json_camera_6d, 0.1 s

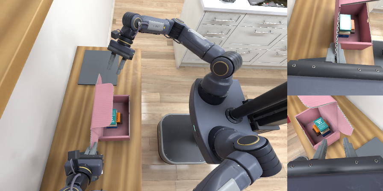R -140 -123 659, -41 87 28, -87 -46 16, 40. L -199 200 554, -5 -33 94, 100 2 7, 2. Base. Camera 1614, 7 -43 -90
{"right": {"position": [-0.140, -0.123, 0.659], "rotation": [-0.264, 0.178, -0.948, -0.872, -0.465, 0.155], "gripper": 0.040}, "left": {"position": [-0.199, 0.200, 0.554], "rotation": [0.043, -0.943, -0.330, 0.998, 0.022, 0.066], "gripper": 0.002}, "base": [0.000, 0.000, 0.000]}

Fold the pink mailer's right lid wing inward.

{"right": {"position": [-0.159, -0.133, 0.663], "rotation": [-0.166, 0.249, -0.954, -0.943, -0.322, 0.080], "gripper": 0.040}, "left": {"position": [-0.199, 0.199, 0.554], "rotation": [0.043, -0.943, -0.331, 0.998, 0.023, 0.065], "gripper": 0.000}, "base": [0.000, 0.000, 0.000]}
